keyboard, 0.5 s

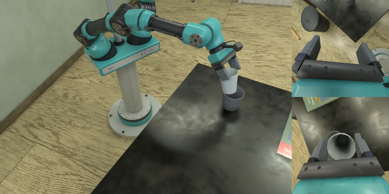R 279 589 669, 46 76 -47, -72 0 -70, 67. L 220 416 1035, 36 73 -58, -89 46 3, 94. Camera 813, -7 72 69, 99 10 0

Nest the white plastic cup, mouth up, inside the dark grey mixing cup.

R> d36 f50 w16 i3 q3 j3 x2
